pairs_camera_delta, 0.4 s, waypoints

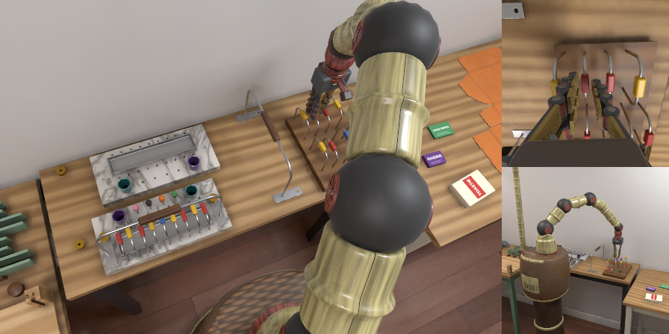R 202 -177 1141, -10 46 88, 91 -32 27, 19. Base. Camera 1005, 10 -45 -89

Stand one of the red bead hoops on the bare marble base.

position x=-2 y=+10 z=+19 rotation rx=+0.1 ry=+0.4 rz=+0.3 grip=-19 | base forward=+0 left=+0 turn_left=+0.0
